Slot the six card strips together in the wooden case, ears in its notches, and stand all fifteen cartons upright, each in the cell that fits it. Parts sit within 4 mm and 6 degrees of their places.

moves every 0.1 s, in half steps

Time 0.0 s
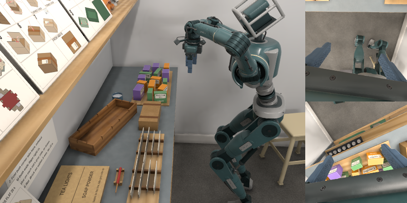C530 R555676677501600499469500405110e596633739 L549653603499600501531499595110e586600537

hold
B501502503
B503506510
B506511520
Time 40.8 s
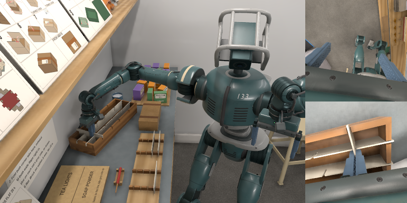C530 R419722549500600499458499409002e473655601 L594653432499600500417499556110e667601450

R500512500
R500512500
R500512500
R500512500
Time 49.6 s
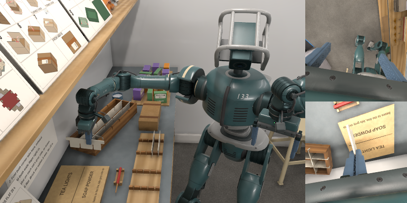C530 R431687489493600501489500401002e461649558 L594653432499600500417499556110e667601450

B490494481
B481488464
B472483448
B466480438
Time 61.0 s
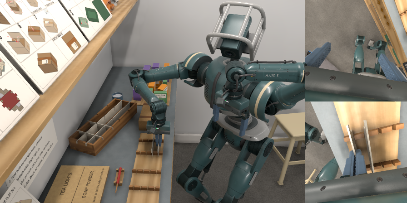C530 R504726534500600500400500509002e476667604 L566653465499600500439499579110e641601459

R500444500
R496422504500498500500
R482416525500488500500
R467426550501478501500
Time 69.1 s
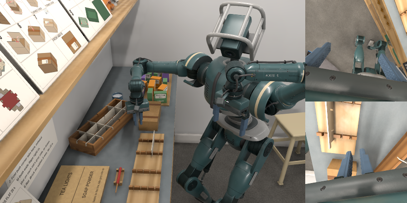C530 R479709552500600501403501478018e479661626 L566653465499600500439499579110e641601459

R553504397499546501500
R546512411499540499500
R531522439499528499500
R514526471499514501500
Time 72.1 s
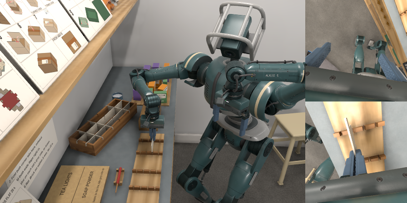C530 R496718537500600500400500508002e477668609 L566653465499600500439499579110e641601459

R475416520501522501500e495454521
R456438535501536501500
R441470548501550501500
R432494557500556503500
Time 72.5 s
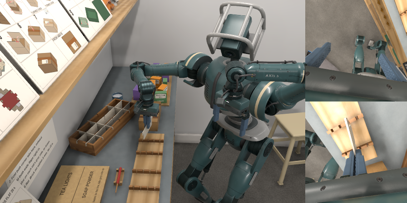C530 R488705544499600501406499533002e477661617 L566653465499600500439499579110e641601459

R431500558500558503500
R431500558500558503500
R431500558500558503500
R431500558500558503500
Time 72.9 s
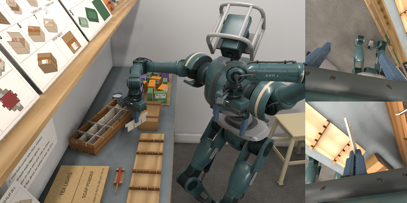C530 R473705556498600501428498569002e480660630 L566653465499600500439499579110e641601459

R432500557500558503500
R432500557498556504500
R432500557498556504500
R431500558500558503500
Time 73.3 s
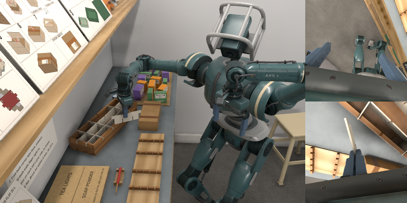C530 R459705568496600501463498593002e484659639 L566653465499600500439499579110e641601459

R431500558500558503500
R432500557498556504500
R432500557498556504500
R437500555498554504500
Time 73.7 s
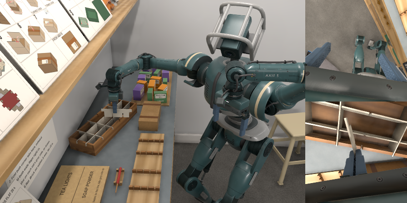C530 R444705581495600502505498600002e486659643 L566653465499600500439499579110e641601459

R441500551498552504500
R449504542498544504500e503490506
R459510532498534504500e500496500
R472516523500522503500e501502501
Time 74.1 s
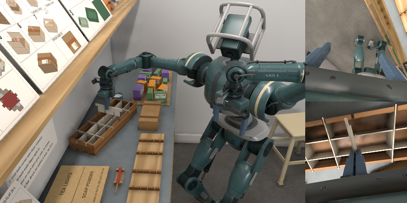C530 R433706590494600503537500593002e487658644 L566653465499600500439499579110e641601459

R487520512501510501500
R496512504500504500500
R500504500
R500500500
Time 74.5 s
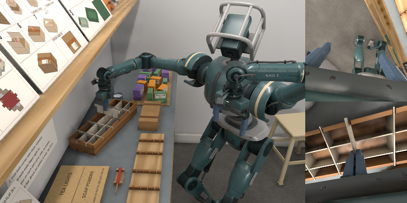C530 R431709592494600503542500591002e487659644 L566653465499600500439499579110e641601459

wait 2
R499504499
R500508497501498501500
R500510497
R500510497
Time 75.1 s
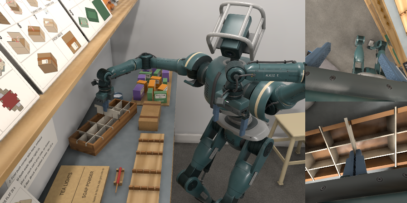C530 R431710591493600504541500591002e487659644 L566653465499600500439499579110e641601459

R499512499
R500512500
R500512500
R500512500
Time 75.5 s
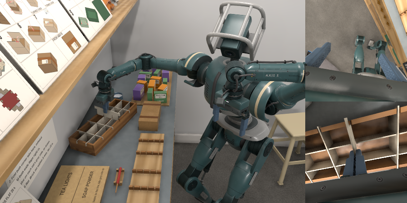C530 R431713591493600504541500591002e487660643 L566653465499600500439499579110e641601459

R500512500
R501512499
R504510499499500499500
R506510497497500497500
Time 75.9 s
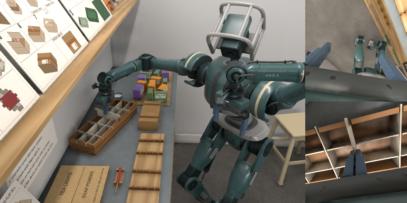C530 R431715591493600503542500591002e487660643 L566653465499600500439499579110e641601459

R504510499496500496500
R500510500496500493500
R500512500498500491500
R499512499499500493500
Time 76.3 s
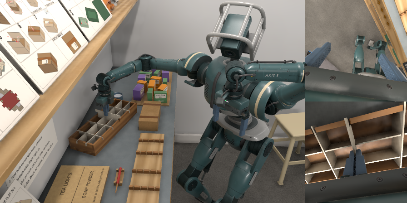C530 R431717591498600501542500591002e487661643 L566653465499600500439499579110e641601459

R499512499499498496500
R499512501497500497500
R499512501
R499512501
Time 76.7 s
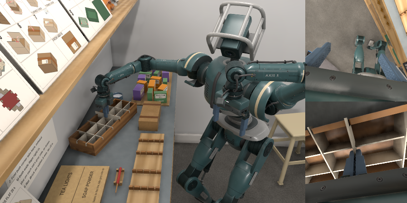C530 R431720591500600499542500591002e486662642 L566653465499600500439499579110e641601459

R500512500
R500512500
R500510500
R500510500
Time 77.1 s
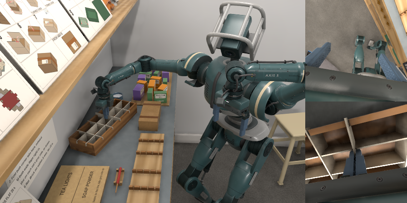C530 R431722591500600500542500591002e486662642 L566653465499600500439499579110e641601459

R500512500
R500512500
R500512500
R500512500
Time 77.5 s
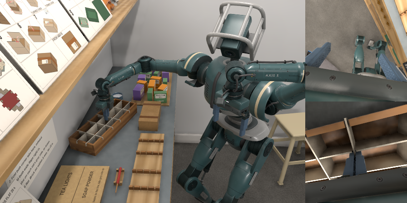C530 R431725591500600499542500591002e486663642 L566653465499600500439499579110e641601459

R500510500
hold
hold
R500502500500500500500
hold
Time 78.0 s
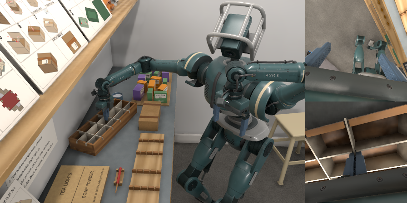C530 R431725591500600499542501591002e486663642 L566653465499600500439499579110e641601459

hold
hold
R500500500
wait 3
R500500500500500500513
hold
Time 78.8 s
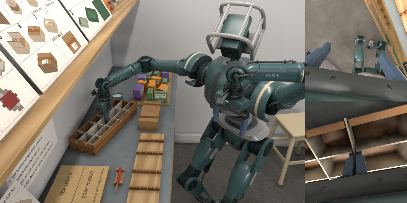C530 R431725591500600499542501591008e486663642 L566653465499600500439499579110e641601459

hold
hold
hold
R500494500
R500484500
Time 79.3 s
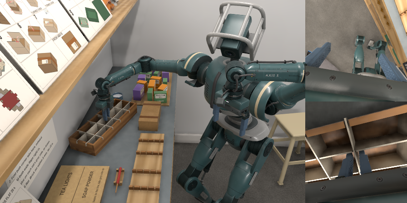C530 R431724591500600499542501591015e486663642 L566653465499600500439499579110e641601459

R500458500
R501426499
R522406488500490500500
R551404472503478500500
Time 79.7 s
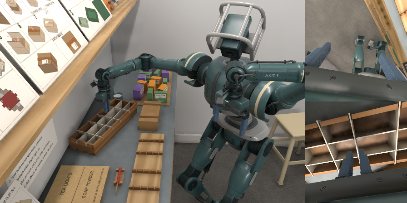C530 R434708589500600499537501593015e487660643 L566653465499600500439499579110e641601459

R577416459503466500500
R593432450500458500500
R603442446500454500500
R606444444501454499500
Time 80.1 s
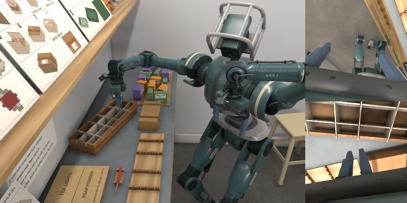C530 R454693579499600500507500600015e487656645 L566653465499600500439499579110e641601459

R606442444501454499500
R606442444500454497500
R598448448500456497500e480480464 Le500500500
R587454453500460500500e482472462
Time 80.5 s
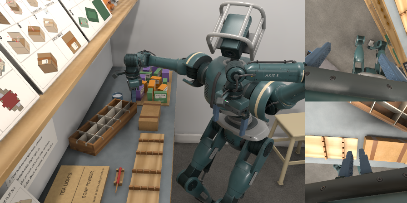C530 R475681568499600500475500597015e484654639 L566653465499600500439499579110e641601459

R565466465500470500500e488464473
R543478476500482497500e494470484
R523488487500490497500e496484490
Re499492496
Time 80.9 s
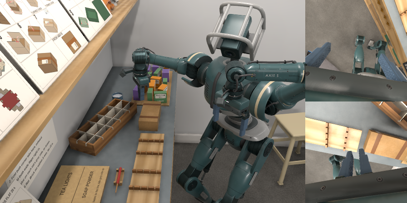C530 R483677564499600500463499593015e482648634 L566653465499600500439499579110e641601459

hold
hold
hold
B499498495
B497495482
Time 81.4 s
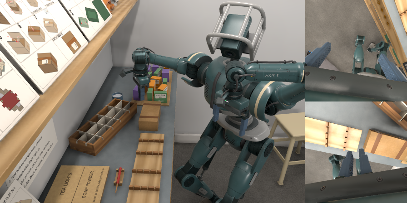C530 R483677564500600500463499593015e483647635 L565653466499600500440499580110e641601459

B494490466
B491486451
B489482440
B487480433
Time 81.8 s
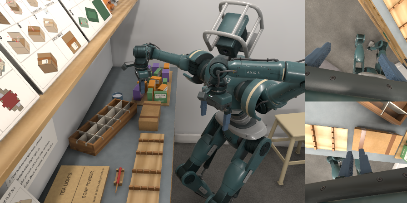C530 R483677586500600500476499597015e492647656 L552653477499600500451499587110e626601460

B487479429
B487480430
B488482437
B490485447
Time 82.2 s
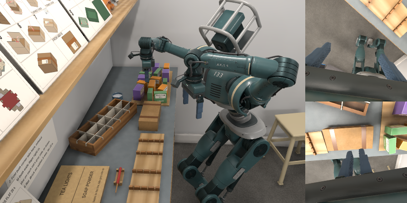C530 R490677619500600500496500600015e513647686 L535653499499600500469500595110e604601467

B492488459
B495493473
B498497488
B500497489
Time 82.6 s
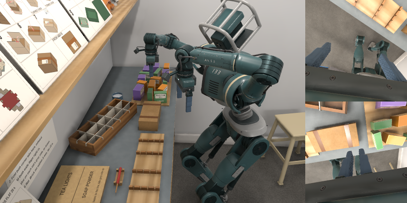C530 R495677633500600500505500600015e524647697 L529653509499600500478500598110e595601471

B500493478
B499487461
B498482446
B497479436
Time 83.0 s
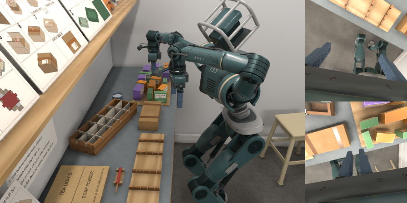C530 R499677648500600501515499599015e535647709 L521653521499600501488499599110e582601477

B496478430
B496478429
B497478431
B497480437
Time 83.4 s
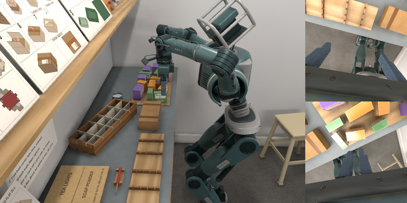C530 R514677677500600500536500593015e561647729 L509653548499600501509499600110e560601492

B498483447
B498488461
B499493476
B500497489
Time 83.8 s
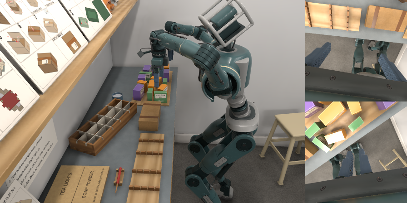C530 R526677692500600500547500588015e579647738 L504653566499600501521500598110e548601504

B501496489
B503492476
B505487458
B506482444
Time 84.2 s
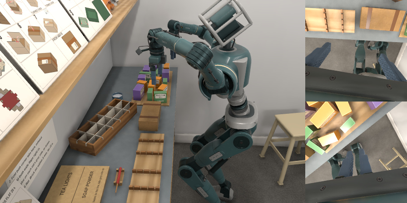C530 R532677700500600501553499585015e588647743 L501653575499600501528499596110e541601511

B506479435
B507477430
B507477429
B506478433
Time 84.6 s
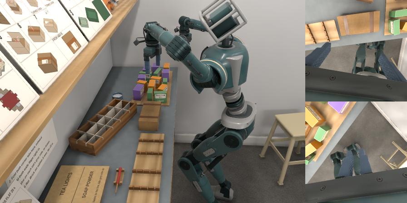C530 R552677722500600501569500572015e616647752 L497653606500600501547499588110e523601535

B505481440
B505485451
R499500499 B504489466
B502495483
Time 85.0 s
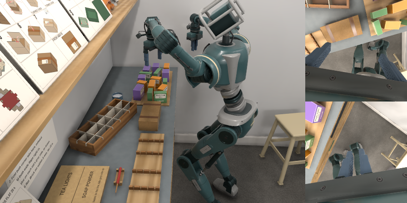C530 R569677736500600500579500561015e637647756 L498653629500600501559500580110e512601554

B501498491
B503497484
B507492469
B511488453
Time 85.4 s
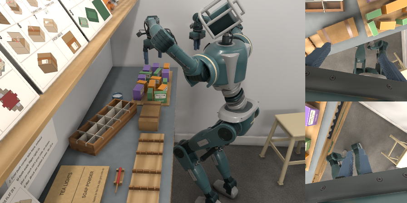C530 R575677739500600501582499557015e644647756 L498653636500600501564499577110e509601562

B514485441
B515484433
B516483429
B516482429
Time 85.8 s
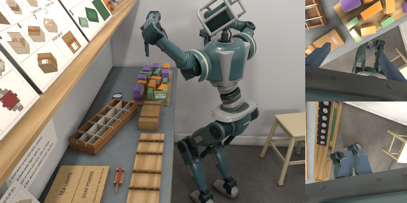C530 R596677751500600501592499540015e667647755 L501653665500600501577499564110e498601590

B515483434
B513486442
B510489454
B507492468
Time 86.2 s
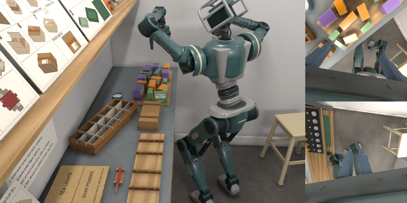C530 R618677759500600500597500524015e688647750 L509653691500600501587500549110e492601617

B503496484
hold
hold
hold
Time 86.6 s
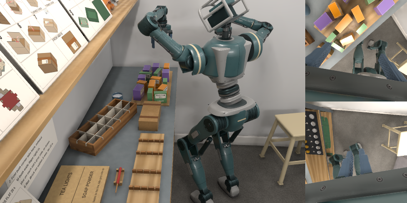C530 R622677760500600500598500521015e692647749 L511653694500600501588499547110e492601621

hold
hold
hold
hold
L499500501
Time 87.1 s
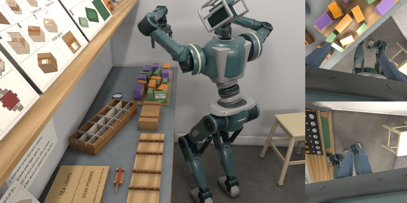C530 R622677760500600500598500521015e692647749 L511653695500600501588499547110e492601621

L494500505506498500500
L490500509511498500500
L484500512514498501500e499506482
L479498516518496502500e501504477
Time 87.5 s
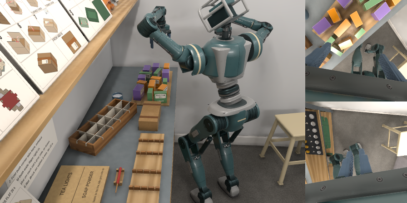C530 R622677760500600500598500521015e692647749 L508653697500600509588496548110e492602619

L476496522524494502500e497508473
L469494526528494501500e494514467
L465492527532496503500e494520464
L463486531537496504500e493524460
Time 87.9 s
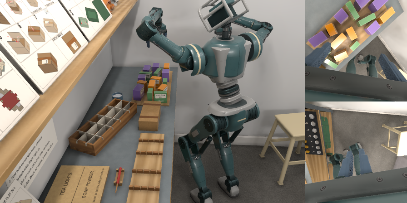C530 R622677760500600500598500521015e692647749 L502652702497595531586487549110e491605613

L460482534541496503500e492528459
L459478535544496503500e491532457
L459472535548498505500e491538457
L460464537551500505500e491542457
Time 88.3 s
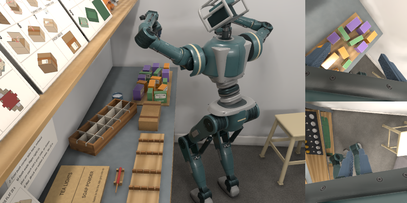C530 R622677760500600500598500521015e692647749 L493646710494580560585473544110e489612604

L463458537555502507500e489548458
L470450536556504508500e487552463
L476442533559508508500e486558467
L482434530563510510500e484564471
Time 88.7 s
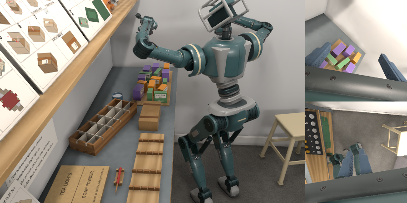C530 R622677760500600500598500521015e692647749 L486635717494547588589462527110e486623596

L488426525566510510500e483568478
L492420518567512511500e481572488
L495412513570514514500e479574498
L497412506570514517500e477576508
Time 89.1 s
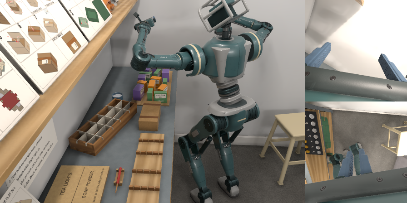C530 R622677760500600500598500521015e692647749 L485617720500498600594465499110e482638593

L499420499567514520500e477572516
L502434496558514522500e478562526
L509452498550514525500e479554533
L515468502543516526500e480552540
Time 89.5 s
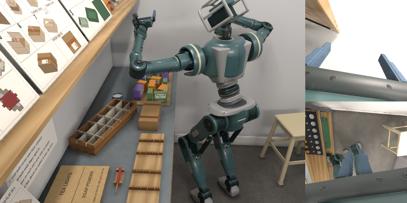C530 R622677760500600500598500521015e692647749 L486605719515460590597486478110e477651598

L525484507536518527500e478546547
Re500496497 L541498512530522532500e482536549
L556514517524524535500e482526552
L567530520517526539500e485524555
